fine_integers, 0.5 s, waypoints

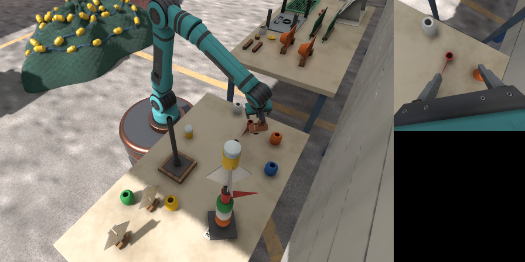R 646 -233 178, 13 42 -90, 95 20 23, 86. Camera 529 -1069 981, -15 64 -75, 98 19 -4
64584,-23297,17763,-17870,-22992,-6343,8600

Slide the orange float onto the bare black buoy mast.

70238,-27344,12867,-23016,-15175,-8917,8600
